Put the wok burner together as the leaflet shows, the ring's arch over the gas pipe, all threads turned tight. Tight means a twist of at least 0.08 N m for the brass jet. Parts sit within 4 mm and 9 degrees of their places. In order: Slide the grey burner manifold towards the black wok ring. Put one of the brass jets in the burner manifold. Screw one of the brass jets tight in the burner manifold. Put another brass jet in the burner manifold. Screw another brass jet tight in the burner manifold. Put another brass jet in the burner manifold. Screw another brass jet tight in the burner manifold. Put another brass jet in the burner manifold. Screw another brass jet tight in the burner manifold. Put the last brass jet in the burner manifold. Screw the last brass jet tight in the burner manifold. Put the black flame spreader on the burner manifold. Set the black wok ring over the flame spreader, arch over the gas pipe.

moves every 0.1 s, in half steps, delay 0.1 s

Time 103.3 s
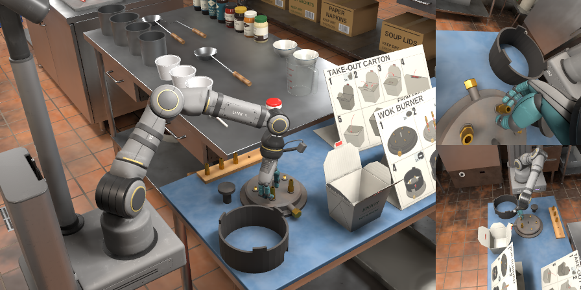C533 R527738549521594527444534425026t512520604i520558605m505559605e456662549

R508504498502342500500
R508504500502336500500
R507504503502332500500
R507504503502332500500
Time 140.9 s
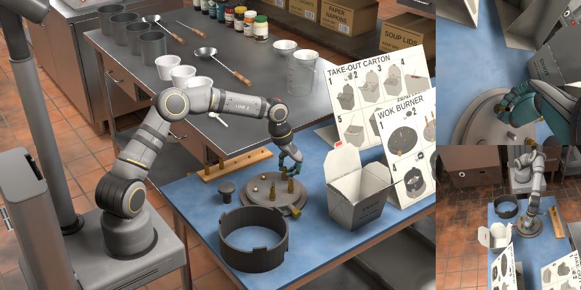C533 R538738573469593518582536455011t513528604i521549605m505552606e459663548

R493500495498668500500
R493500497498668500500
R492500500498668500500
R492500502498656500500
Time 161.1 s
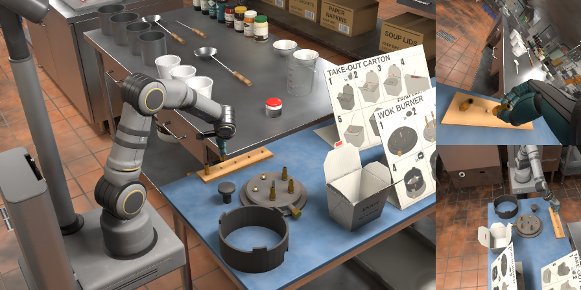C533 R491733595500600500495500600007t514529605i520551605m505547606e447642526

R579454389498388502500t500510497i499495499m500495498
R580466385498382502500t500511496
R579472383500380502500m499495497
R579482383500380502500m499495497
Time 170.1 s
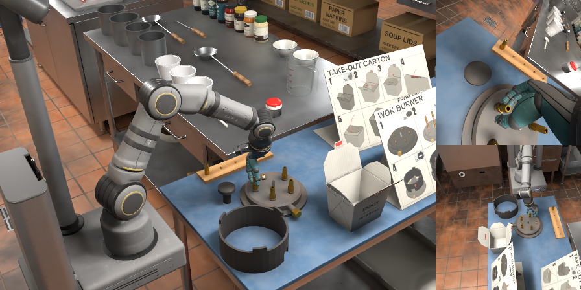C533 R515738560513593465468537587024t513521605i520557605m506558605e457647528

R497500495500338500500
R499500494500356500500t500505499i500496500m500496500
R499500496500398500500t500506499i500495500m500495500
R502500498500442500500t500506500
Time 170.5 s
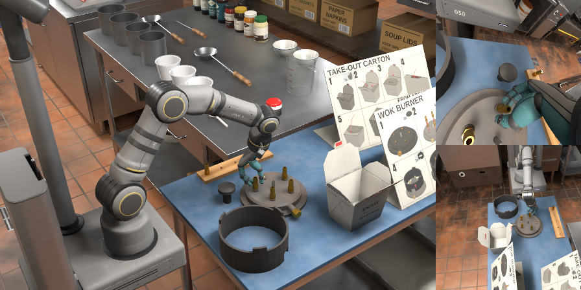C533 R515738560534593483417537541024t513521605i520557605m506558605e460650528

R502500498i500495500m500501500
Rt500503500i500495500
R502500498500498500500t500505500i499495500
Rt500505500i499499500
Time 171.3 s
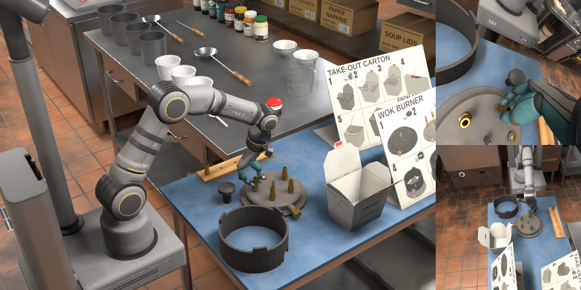C533 R515738560537593496408537510012t513529605i520551606m505555605e461650529

R504500507500594500500t501506498m500497499e491496506
R504500509500632500500t501507498i499495499
R506500509500654500500t501508498i499494499
R508500507502664500500m500496499
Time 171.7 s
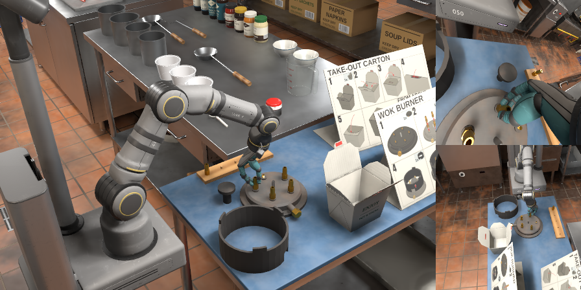C533 R515738561531593479422537550011t513529604i520550606m505554605e460650529

R509500504502666500500t501510497i499493498
R511500502502668500500t501512497
R511500502502668500500t501511497
R510500500502668500500
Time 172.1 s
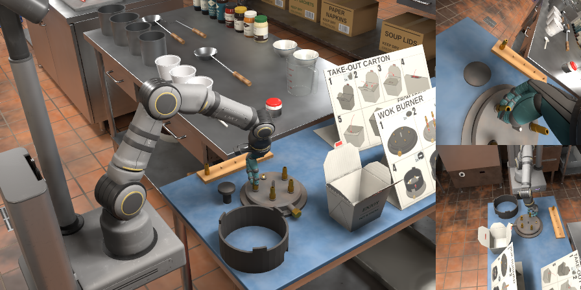C533 R515738561505593463489537592011t512529605i521549606m506554605e456647528

R510500498502668500500e455488518
R509500496502668500500t502508497i498496498m500498499e450492527
R507500494502668500500e449500537
R507500492502668498500e449506548
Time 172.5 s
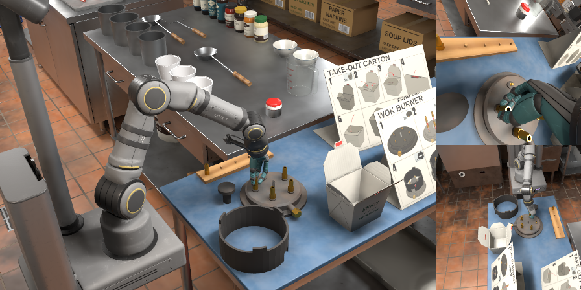C533 R515738561475593474564537567011t512528605i521549606m506554605e450645530

R505500493500668498500e448516562
R504500491500668498500
R502500491500668498500t502510497i499494498m500497499
R500500492498668498500t502511497
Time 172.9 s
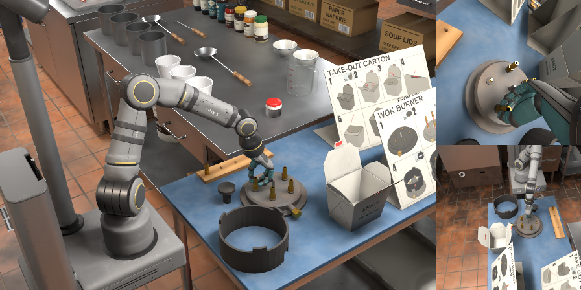C533 R515738561464593499593536504011t513528604i520550605m506554605e442646538

R498500492498668498500t502512496m500496499
R497498495498668498500e480570580
R495498495498668498500
R495500497498668498500t502511497
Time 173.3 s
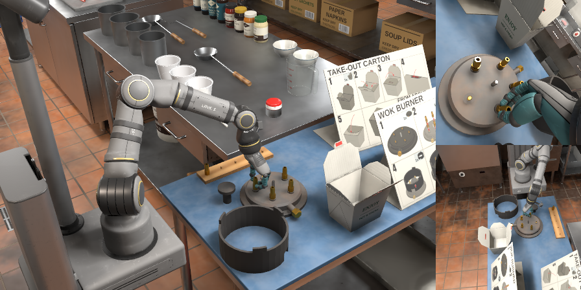C533 R515738561480594529554535424010t513529604i521549605m506554605e437654550

R495500497498666500500
R494500499498662500500
R494500501500644502500t501507498i499497499m499497499
R496500501500602502500t500502500i500499500m500499500
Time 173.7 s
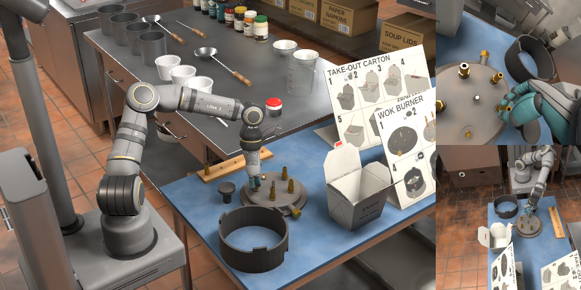C533 R515738561509594533477534409010t513529604i521549605m506555605e439664558

R498500500500560502500t500499500i500501500m500501500
Rt500498500i500501500m500502500
Rt500498500i500502500m500502500
Rt500497500i500503500m500503500
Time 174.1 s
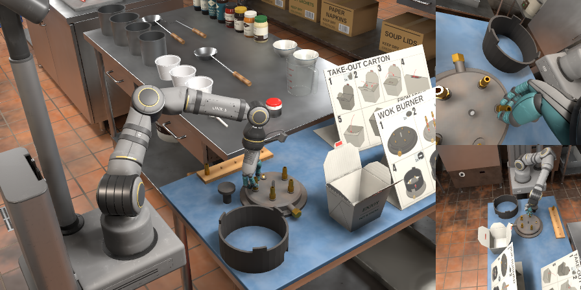C533 R515738561519594528447534422013t513528605i521550605m506556605e442667559

Rt500495500i500507500m500504500
Rt500495500i500508500m500503500
Ri499508500m500500501
R502500500500486500500i499503500m500498500
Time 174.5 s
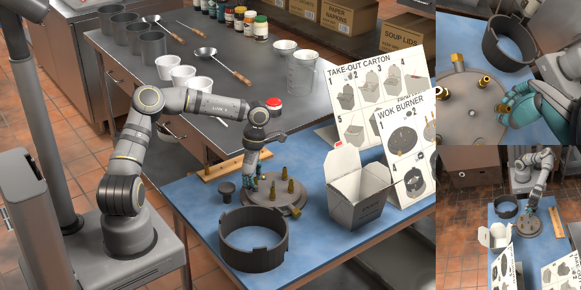C533 R515738561519594528446534423023t512523605i521557605m506560605e442667559

R503500497502448498500t500499500i499500500
R505498497502404498500i500498500e472478492
R505498497502368498500
R505498497500346500500
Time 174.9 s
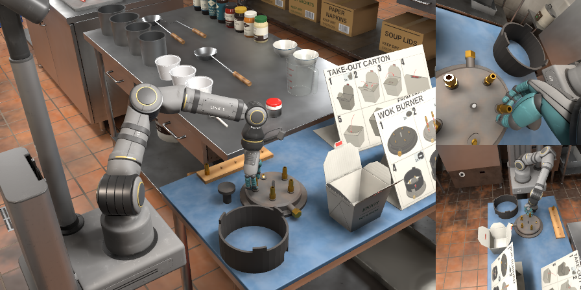C533 R515738561511594533470535411024t512522605i520558605m506558605e441666559

R506498499500338500500
R506500501500334500500
R507500503500332500500
R505500503500332500500
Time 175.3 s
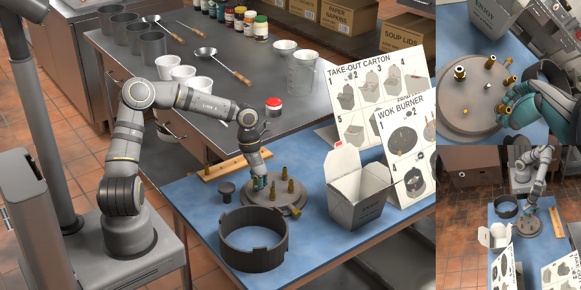C533 R515738561482593531546536419023t512522605i520557605m506558605e437658554

R505498505500332500500
R503498505500332500500e534448419
R503498505502332500500
R501498506502332500500
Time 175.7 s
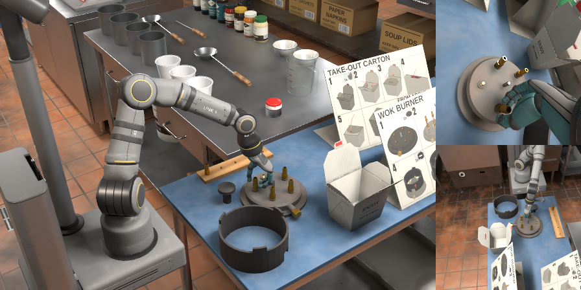C533 R515738561464593506592536484023t512522605i520557605m506558605e440649542

R501496506502332500500
R499496506500332500500
R497496505500332500500e546500466
R495498503500332500500
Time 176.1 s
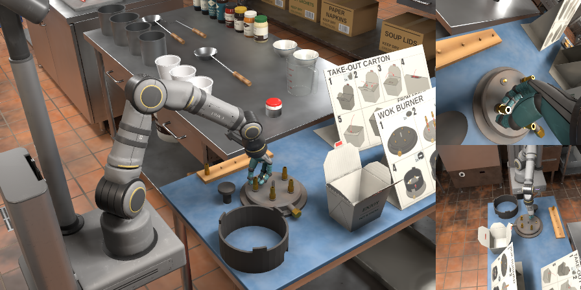C533 R515738561470593479577537552023t512522605i520557605m506558605e447645532

R494498501500332502500
R494498501500332502500
R496498499500332502500
R495498497500332502500
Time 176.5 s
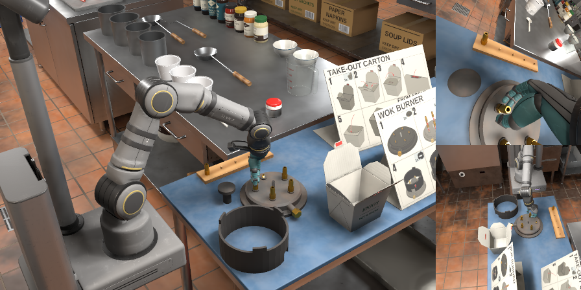C533 R515738561501593462498538593023t512522605i520557605m506558605e454646529

R495500495500332500500
R495500495500334500500e522518508
R497500495500338500500
R499500494500356500500t500504500i500496500m500496500
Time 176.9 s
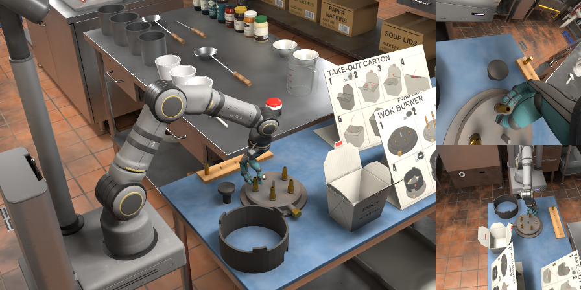C533 R515738561527593473434538565023t512522605i520557605m506558605e459649528

R499500496500398500500t500505500i500495500m500495500
R501498496500442500500m500495500
R500498498500474500500t500505500i500495500m499500500
Rt500505500i500501500m500501500
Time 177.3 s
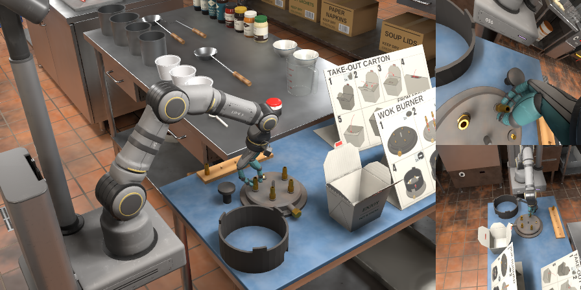C533 R515738561538593495408538512015t512526605i520554605m506554606e460650529

Ri500501500
R502500500t501503499i499498499m500497499
Rt501506498i499494499m500495499
Rt501504498i499495499
R502500500500514500500t501505498
R502500502500552500500t501506498m500495498
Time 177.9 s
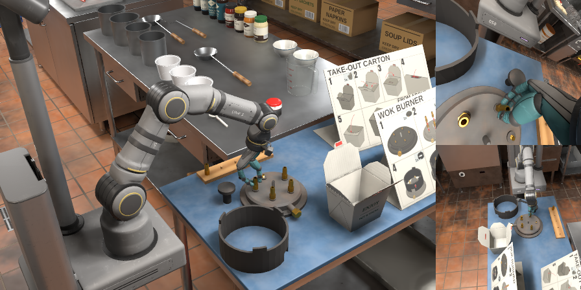C533 R515738561538593496408538509013t513528605i520552605m505554606e460650529

R505502503500596502500t500507498
R505502503502634502500t500508498i500497499
R507502505502654502500i500497499m500495498
R507500505502664500500t502509497i499496499e473482500
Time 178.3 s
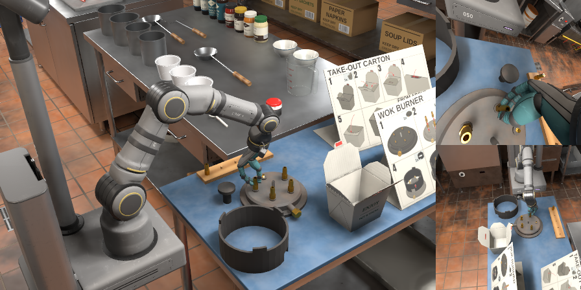C533 R515738561535593486414537534012t512528604i520551605m505554605e460650529

R509500502500668500500t502509497
R508500500502668500500m500495498
R510500500502668500500t502508497i499497499
R510500498502668500500t502507498m500496498
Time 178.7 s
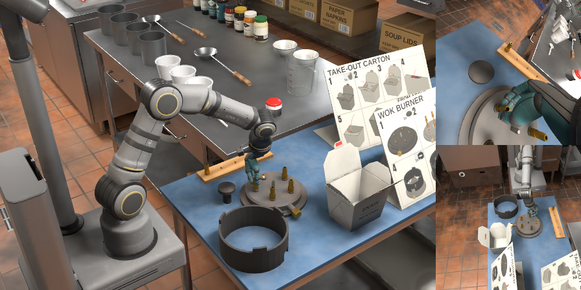C533 R515738561508593464479537590011t512529604i520551605m505553605e456647528

R507500496502668500500
R507500494502668500500t502506499i499498500m500497499
R505502495502668498500e449498537
R505502493500668498500t502507498i499497499m500496499
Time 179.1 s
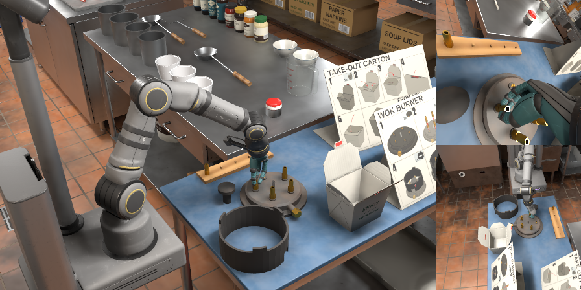C533 R515738561481593469548537580011t512528604i520551605m505553605e450645529

R503502493500668498500t502508498
R502502491500668498500t502510497i499497499
R500500492500668498500e450542584
R499500494498668498500
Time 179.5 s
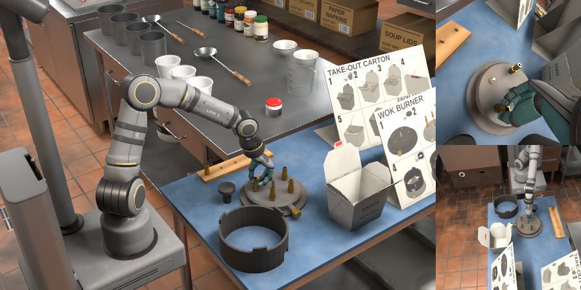C533 R515738560464593499593536503011t512528604i520550605m505552605e442646537

R497500495498668498500
R497500495498668498500
R495500497498668500500
R496500499498668500500
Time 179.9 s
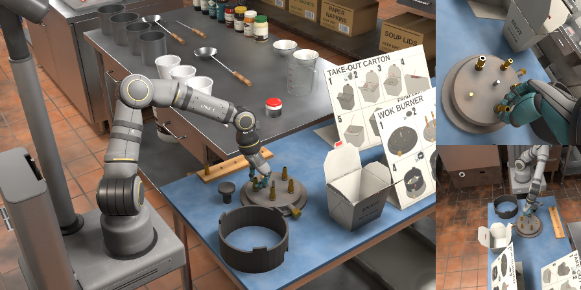C533 R515738560477594527562535430011t511528604i520550605m506553605e436654550

R496500499498668502500
R496502501498662502500
R496502501498644502500t502506498i500498499m500497498e534548526
R498502500498602502500t501501500i500499500m500499500
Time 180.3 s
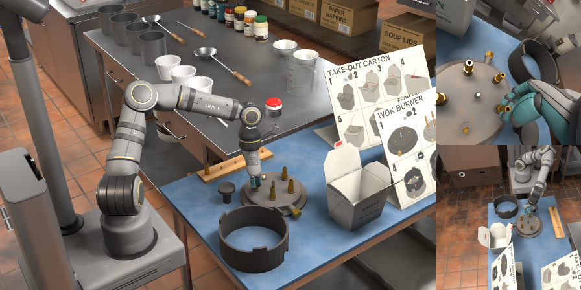C533 R515738561506594534486535407011t510529604i520550605m505554605e439663558

R500502500498560502500t500499500i500501500m500501500
R500502500500526502500t501498500i500502500m500501500
Rt501498500i500502500m500502500
Rt501497500i500503500m500503500
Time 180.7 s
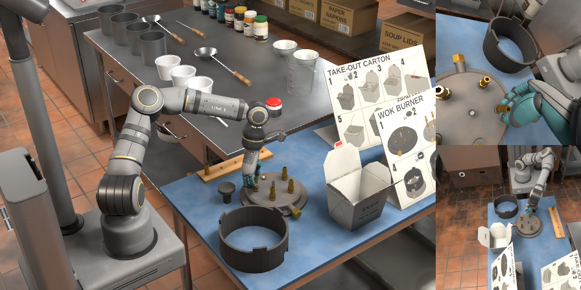C533 R515738560520594528448534422013t509528604i520551605m505554605e442668560

Rt501495500i500505500m500504500
Rt501495500m500502500
Rt502496500
R502498498500488500500
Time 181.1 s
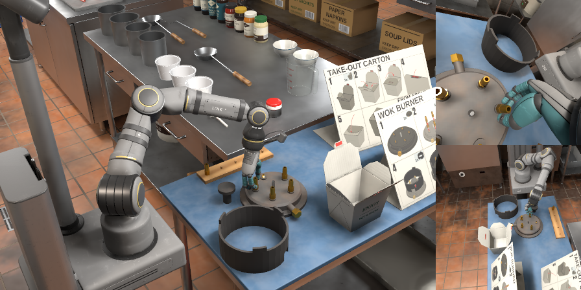C533 R515738561520594528446534423021t511523604i520556605m505558605e442668560

R503498497500448502500
R505498497502404502500
R507498496502366502500
R508498498502346500500e468454472
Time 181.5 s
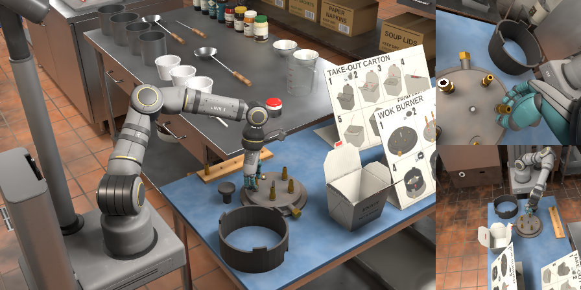C533 R515738561514594531461534414024t512521604i520557605m505558605e441666559

R506498499500338500500e472448463
R506498501500334500500
R507498503500332500500
R505500503500332500500
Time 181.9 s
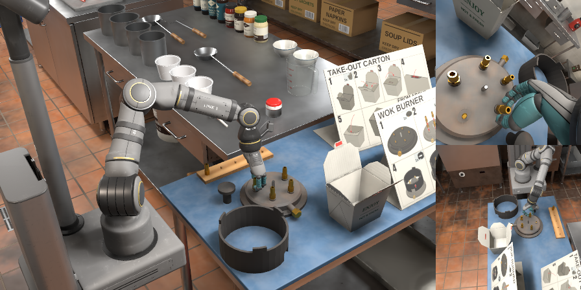C533 R515738561486594532536535414024t512521604i520557605m505558605e437659554

R503500505500332500500
R503500505500332500500
R501498506502332500500
R501496506502332500500e545466425
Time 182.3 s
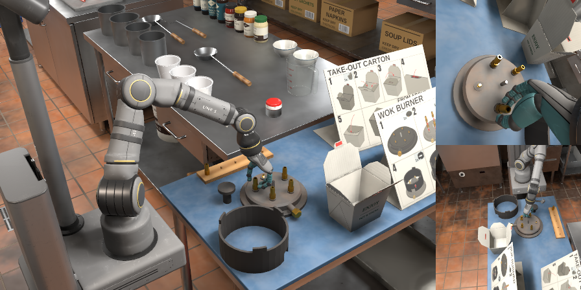C533 R515738561467593513586536463024t512521604i520557605m505558605e440649542

R499496506502332500500
R499496504500332500500
R499496504500332500500
R497498503500332500500
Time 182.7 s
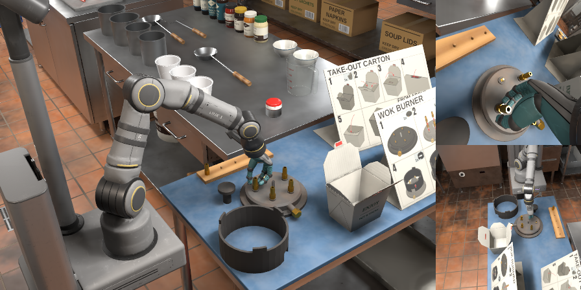C533 R515738561468593482582536543024t512521604i520557605m505558605e447645532

R497498503500332502500
R494498501500332502500e542516493
R494498499500332502500
R493500497500332502500
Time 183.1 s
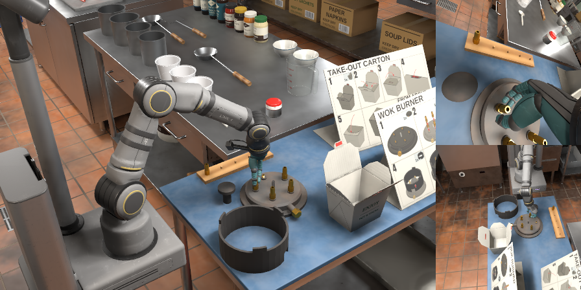C533 R515738561497593463509538592024t512521604i520557605m505558605e454646528

R495500495500332500500
R497500495500334500500
R497500495500338500500
R497498495500356500500t500503500i500497500m500496500
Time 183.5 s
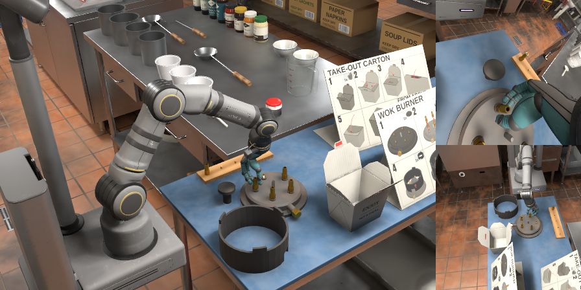C533 R515738560527593474434538565024t512521604i520557605m505558605e459649528

R499500494500398500500t500504500i500496500m500495500
R500498498500440500500t500504500m500495500
R502500498t500504500i500496500m500495500
Ri500496500m500500499
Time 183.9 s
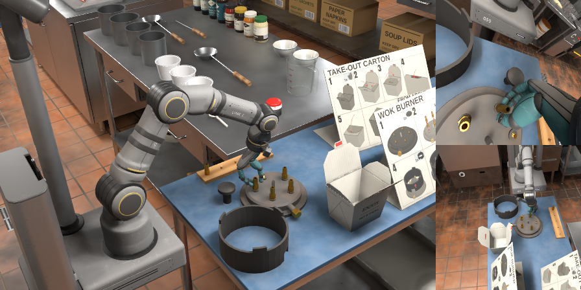C533 R515738561537593494409538516018t513524604i520554605m505554605e461650528

Rt500503500i500496500m500500499
Rt500503500i500501500
Rt500504500
Rt501500500i500498500
Rt500503499i499495499m500498499
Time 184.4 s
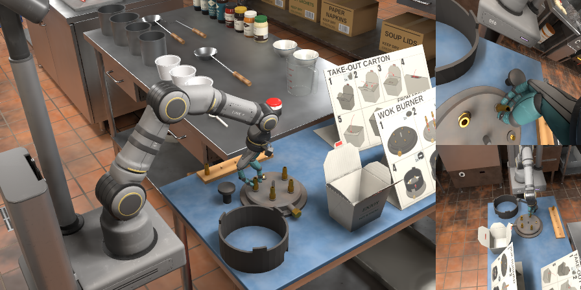C533 R515738561538593496408538510013t513528604i520553606m505554605e461650528

Rt501506498i499493499m500496499
Ri499495498
Rm500496499
Rt500507498i499496499m500496499
hold
Rt500506498
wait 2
R502502502500544500500e495502507
R505502503500588500500
R505502505500630500500t500508498i499495498m500495498
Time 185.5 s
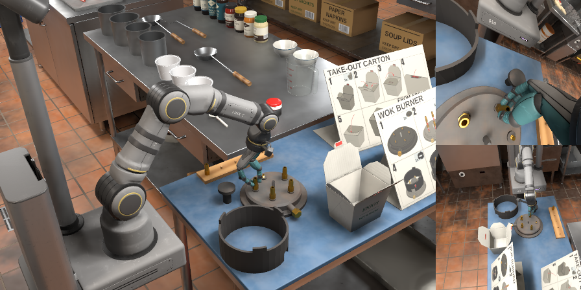C533 R515738561537593495408537513012t513528604i520551606m506554605e461650528

R508500507500652502500t501509497m499494498
R509500504500664502500i499495498
R511500504500668502500
R511500502502670500500
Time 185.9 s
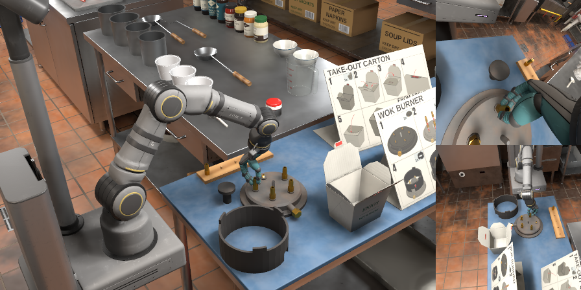C533 R515738561528593475431537563011t512529604i520550605m505554605e459649528

R513500501502670500500
R512500499502670500500e457482509
R512500498502668500500e455486518
R509500496502668498500
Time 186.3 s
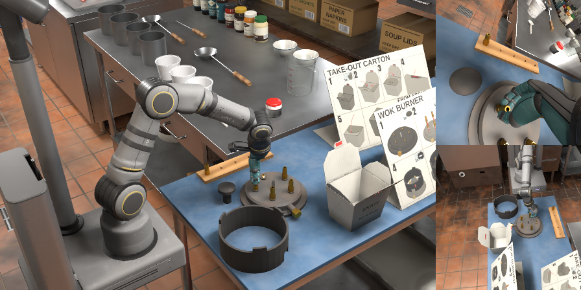C533 R515738561494593464515537592011t513528604i520550605m505553605e454646528

R509500494502668498500
R507500492500668498500
R504500491500668498500e449514560
R504500491500668498500t500508498i499496499m500497499e448526572
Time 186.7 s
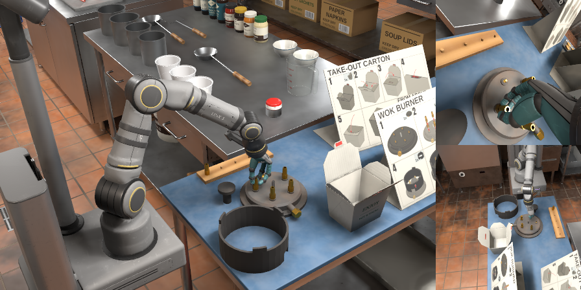C533 R515738561468593482581536547011t513528604i520550605m505553605e447645532

R502500491500668498500t500507498i499497499e450538582
R500500492500668498500t500508498i499496499
R498500492498668498500t501510497
R497500495498670498500m500496498
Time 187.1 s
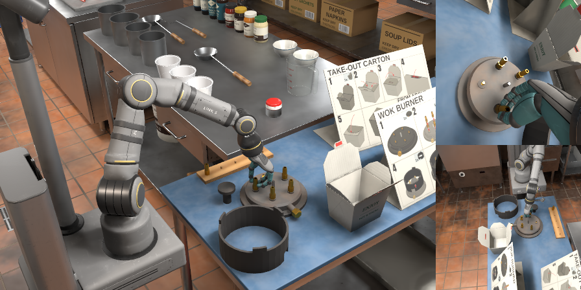C533 R515738561465593509590536477011t512528604i520550605m505552605e439649543

R495500495498670498500
R495500497498668498500
R496500499498666500500t503510497
R496500499498662500500e529560539
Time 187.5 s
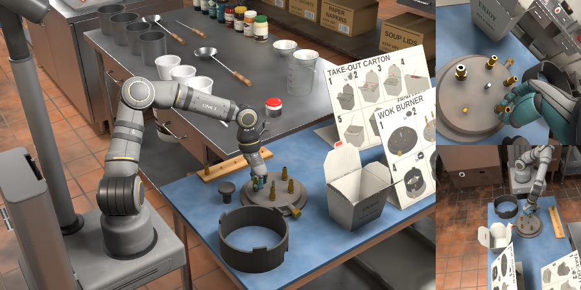C533 R515738560489594533530535411011t511528604i520549605m505553605e437659554

R496500501498650502500t503507498i500497499m500496498
R496502501500612502500t501502500i500499500m500498500
R498500500500568502500t500499500i500501500m500500499
Rt500498500m500501500
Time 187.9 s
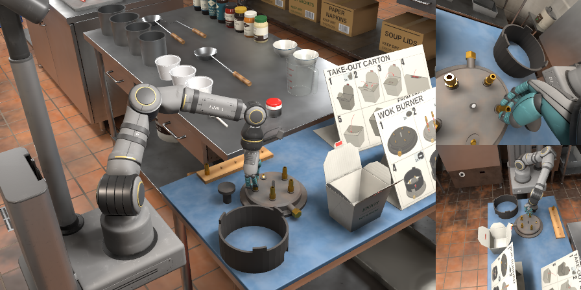C533 R515738560516594530457534416011t511528604i520550605m505554605e441667559

Rt500498500i500502500m500502500
Rt500497500i500503500m500503500
Rt500496500i500504500m500503500
Rm500501500
